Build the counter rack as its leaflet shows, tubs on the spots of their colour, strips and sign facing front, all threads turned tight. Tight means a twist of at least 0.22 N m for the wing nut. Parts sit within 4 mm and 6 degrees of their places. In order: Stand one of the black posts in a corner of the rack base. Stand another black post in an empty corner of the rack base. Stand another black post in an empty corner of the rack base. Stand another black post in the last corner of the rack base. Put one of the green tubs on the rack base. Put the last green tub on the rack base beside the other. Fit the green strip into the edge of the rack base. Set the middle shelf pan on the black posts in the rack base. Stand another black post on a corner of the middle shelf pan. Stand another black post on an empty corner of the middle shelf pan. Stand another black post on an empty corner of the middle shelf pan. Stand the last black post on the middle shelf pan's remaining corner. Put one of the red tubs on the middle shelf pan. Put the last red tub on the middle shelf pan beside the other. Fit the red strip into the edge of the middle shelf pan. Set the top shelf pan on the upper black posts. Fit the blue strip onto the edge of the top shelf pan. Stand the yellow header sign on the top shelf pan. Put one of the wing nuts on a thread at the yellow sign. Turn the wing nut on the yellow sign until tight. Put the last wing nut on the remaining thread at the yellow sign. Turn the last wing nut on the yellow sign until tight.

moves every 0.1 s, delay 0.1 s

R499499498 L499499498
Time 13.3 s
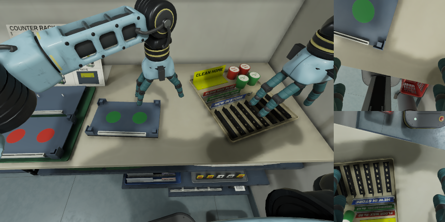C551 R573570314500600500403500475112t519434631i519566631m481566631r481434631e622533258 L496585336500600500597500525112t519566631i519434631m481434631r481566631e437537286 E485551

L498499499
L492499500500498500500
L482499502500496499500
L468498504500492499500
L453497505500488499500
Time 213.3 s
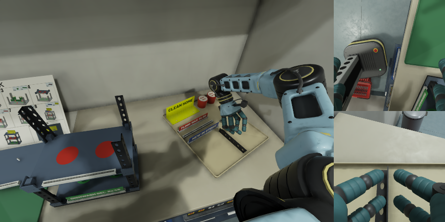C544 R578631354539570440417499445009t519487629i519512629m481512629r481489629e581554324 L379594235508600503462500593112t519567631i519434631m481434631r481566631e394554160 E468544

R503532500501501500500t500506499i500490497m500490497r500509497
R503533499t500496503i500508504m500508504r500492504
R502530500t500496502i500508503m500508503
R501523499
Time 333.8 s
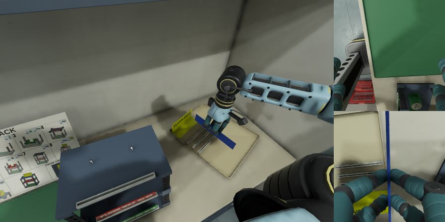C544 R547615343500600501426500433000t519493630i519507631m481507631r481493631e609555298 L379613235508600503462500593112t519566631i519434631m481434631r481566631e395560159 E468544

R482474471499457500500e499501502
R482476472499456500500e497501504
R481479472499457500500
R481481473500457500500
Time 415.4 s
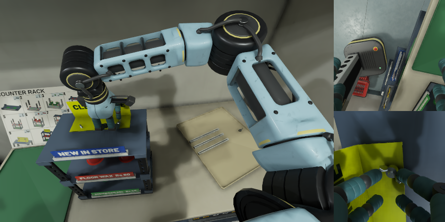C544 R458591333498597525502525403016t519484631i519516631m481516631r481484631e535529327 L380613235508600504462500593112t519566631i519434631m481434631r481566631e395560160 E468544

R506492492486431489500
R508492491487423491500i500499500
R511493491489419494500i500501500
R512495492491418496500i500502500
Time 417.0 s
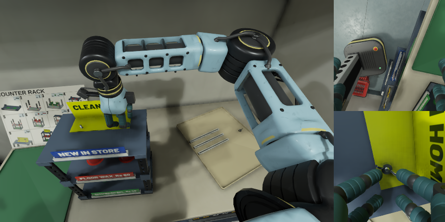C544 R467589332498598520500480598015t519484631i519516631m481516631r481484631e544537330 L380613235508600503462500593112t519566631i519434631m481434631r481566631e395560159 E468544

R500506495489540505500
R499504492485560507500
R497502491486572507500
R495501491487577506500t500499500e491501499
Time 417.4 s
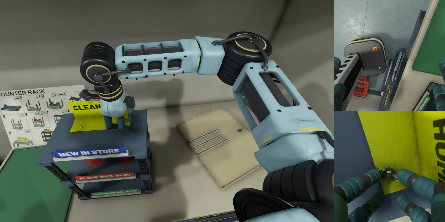C544 R467592331500599514524487596016t519484631i519517631m481516631r481484631e543539331 L380613235508600504462500593112t519566631i519434631m481434631r481566631e395560159 E468544

R493500492490579504500
R491500494493579502500
R489499496496579501500
R488500498498580501500i500499500
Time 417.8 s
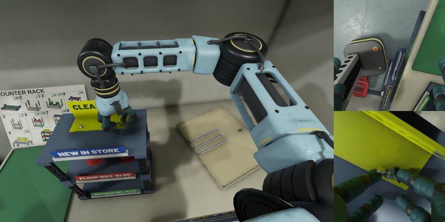C544 R464592329500600502587499549017t518483631i519517631m481516631r481484631e541538330 L379613235508600504462500593112t519566631i519434631m481434631r481566631e395560159 E468544

R489500500501580501500t500501500i500499501
R489500502504580502500
R491500505507580503500
R492499506509579505500i500498500e491487495
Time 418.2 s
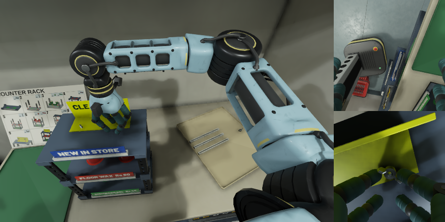C544 R460592329500600501595500468017t518484631i519517632m481516631r481484631e537537329 L379613235508600504462500593112t519566631i519434631m481434631r481566631e395560159 E468544

R494499508511579508500e494483494
R496497509514577511500e496483494
R499497508516567513500i500497499
R501496506517552513500t501501500
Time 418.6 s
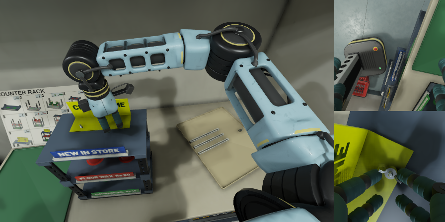C544 R458592331499599513540512409017t518484631i519517632m481516631r481484631e535533328 L380613235508600503463500593112t519566631i519434631m481434631r481566631e395560159 E468544

R501497502508524506500
R501497500497499500500
R501498499492488496500t500501500i500497498
hold
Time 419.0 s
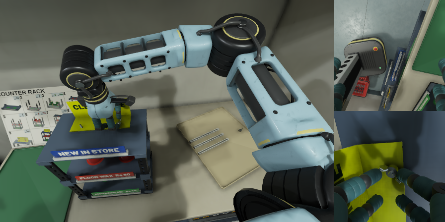C544 R458591333498597525502525403017t519484631i519517632m481516631r481484631e535530327 L380613235508600504462500593112t519566631i519434631m481434631r481566631e395560160 E468544

hold
Rt500499500
hold
hold
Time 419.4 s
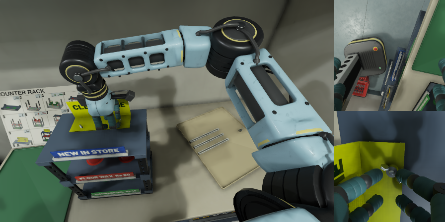C544 R458590332499598519511519402015t519485631i519516631m481516631r481484631e535531327 L380613235508600503462500593112t519566631i519434631m481434631r481566631e395560159 E468544

R502497497496478497500
R503494494491455493500i500499500
R505492492489434491500
R508492491488424492500i500500501
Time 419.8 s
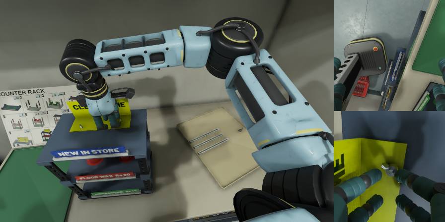C544 R458590331499599514536513407015t519484631i519515630m481516631r481484631e535533328 L380613235508600504462500593112t519566631i519434631m481434631r481566631e395560159 E468544

R511493492490420494500i500501501
R513495493491418496500
R514497495495417497500i500501500e509508504
R515498497497417499500e510507504
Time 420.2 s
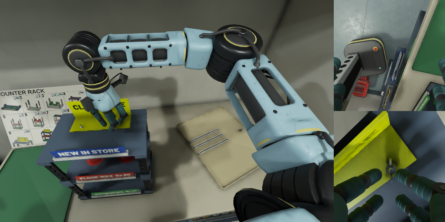C544 R460588329500600502593501464015t519484631i519515631m481516631r481484631e538536329 L380613235508600504462500593112t519566631i519434631m481434631r481566631e395560159 E468544

R515499500500417499500e511504503
R515499502503417499500
R514500505506417498500
R512500506509417497500
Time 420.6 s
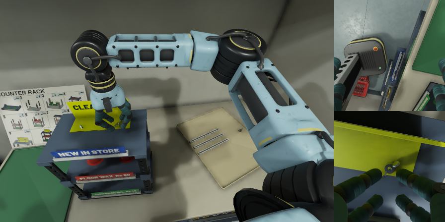C544 R464588329500600501592499538016t519484631i519516631m481516631r481484631e540537330 L380613235508600503462500593112t519566631i519434631m481434631r481566631e395560159 E468544

R510499508512418495500
R508500509514422493500
R506505508515434492500
R504511506515450492500e503499500
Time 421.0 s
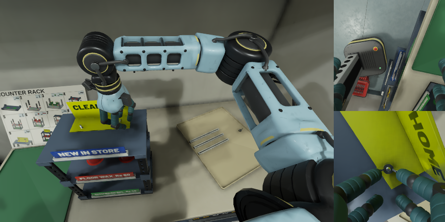C544 R467588331499599512531489594016t519484631i519516631m481516631r481484631e543538330 L380613235508600503462500593112t519566631i519434631m481434631r481566631e395560159 E468544

R502511503511468495500e499497499
Re499497499
hold
hold
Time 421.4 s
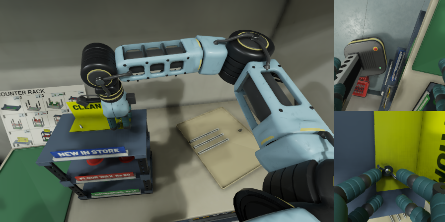C544 R467590333498597524487476596016t519484631i519516631m481516631r481484631e544537330 L380613235508600503462500593112t519566631i519434631m481434631r481566631e395560159 E468544

hold
hold
R502502498496510501500t500501500i500499500m500499500r500501500
R501504497492521503500t500504498i500494498m500494498r500506498
R500504495488537506500t500501500i500499500m500499500r500501500
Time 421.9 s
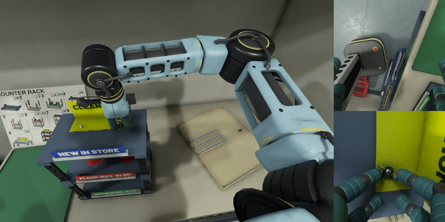C544 R467591333498597525486475596016t519484631i519516631m481516631r481484631e544537330 L380613235508600504463500593112t519566631i519434631m481434631r481566631e395560159 E468544

R499504493486550507500t500503499i500495499m500496499r500504499
R498502492487559507500t500505498i500491496m500493497r500507497
R497501492488562506500t500506498i500489496m500491497r500509497
R496501493490556504500i500491497m500494498r500506498
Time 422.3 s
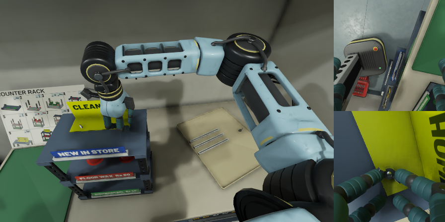C544 R466592331500599511539490592010t519487630i519513630m481509629r481490629e543540331 L380613235508600503462500593112t519566631i519434631m481434631r481566631e395560159 E468544

R496500494492549502500i500493498m500498499r500502499
R496500495494542501500t500503499i500495498m500501500r500500501
R496500496495538500500t500502500i500496499m500502501r500498501
R496500497497535500500t500501500i500497499m500502501r500498501
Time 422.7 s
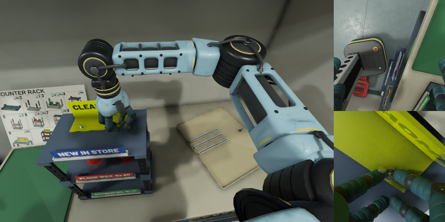C544 R465592329500600503576498564009t518487630i519513630m481507628r481493628e541540331 L379613235508600504462500593112t519566631i519434631m481434631r481566631e395560159 E468544

R497501497498533500500i500497500m500503501r500497501
R497501498500531500500t501501500i500498500m500503501r500497501
R497501498500530500500e495494498
R496501498500530500500t501501500m500502501r500498501
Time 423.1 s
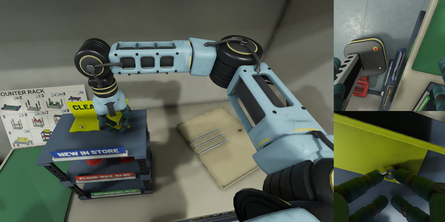C544 R463592328501600500594499533011t518486631i519514631m481510629r481490630e540540330 L379613235508600503462500593112t519566631i519434631m481434631r481566631e395560159 E468544

R496501499500529500500i500498500
R497501499500524500500m500502501
R498501500500519501500t501501500i500498500r500499501
R499501500500514501500i500498500
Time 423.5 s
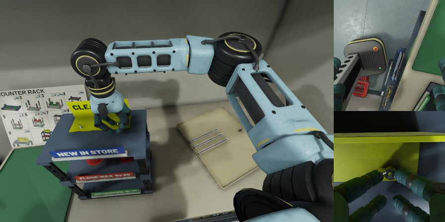C544 R462592328501600500600499504012t517486631i519514631m481512630r481488630e538538330 L379613235508600504462500593112t519566631i519434631m481434631r481566631e395560159 E468544

R500502500500512501500r500499500
R500502500500511500500i500499500
R502500500500499500500r500499500
hold
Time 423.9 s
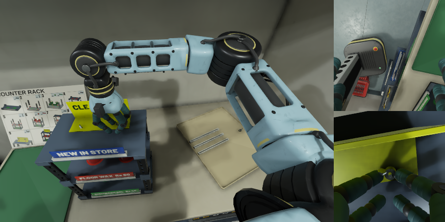C544 R461592328500600500599500489013t517486631i519515631m481513631r481487631e537538330 L379613235508600504462500593112t519566631i519434631m481434631r481566631e395560159 E468544

hold
hold
hold
R501501499500503501500
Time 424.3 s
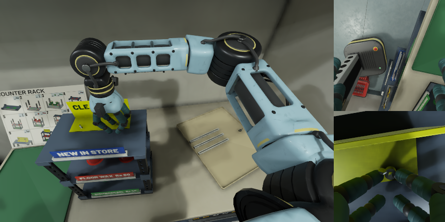C544 R461592328501600500600499494013t517486631i519515631m481513631r481487631e538538330 L380613235508600503462500593112t519566631i519434631m481434631r481566631e395560159 E468544

R500503499500506501500
R499503499500509501500m500501500
R499503499500510501500
R499503500500510500500
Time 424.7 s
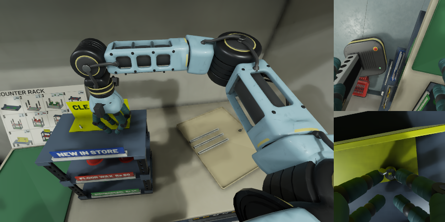C544 R461592328500600500600500490013t517486631i519515631m481513631r481487631e538538330 L379613235508600504462500593112t519566631i519434631m481434631r481566631e395560159 E468544

R501500500500500500500
hold
hold
hold
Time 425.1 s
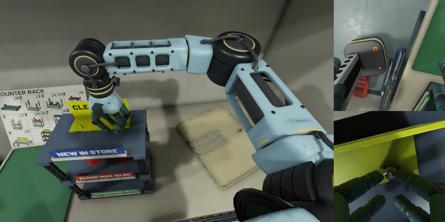C544 R461592328500600501599500487013t517486631i519515631m481513631r481487631e537538330 L379613235508600503462500593112t519566631i519434631m481434631r481566631e395560159 E468544

hold
R502500499500499500500t501500500
R503502499500491500500r500499500
R505503499499481501500t501499500i500499500m500502500r500498500
